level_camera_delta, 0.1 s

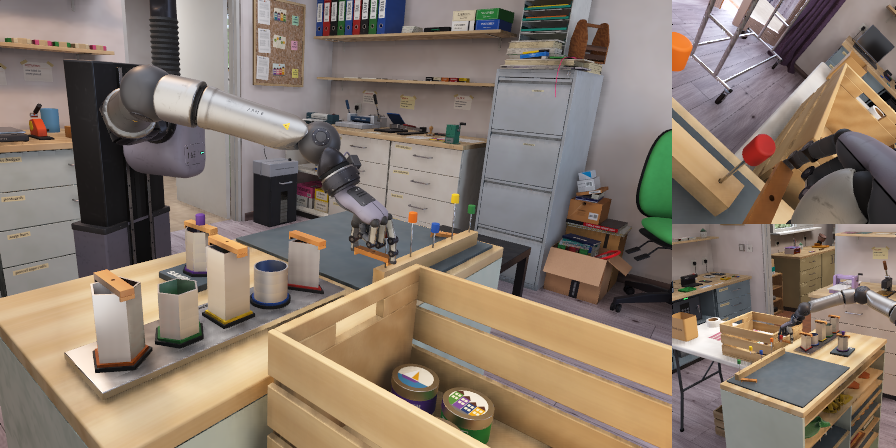R 76 263 737, 10 99 12, 75 0 -66, 45, tips 12 -1 105, 13 78 106, 5 36 54, -8 35 48. Base. Camera 340, 1 28 96, 100 -5 0

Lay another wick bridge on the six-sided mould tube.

R466425477500500500486t500511501i500490501m500501498r500501498 B500500500
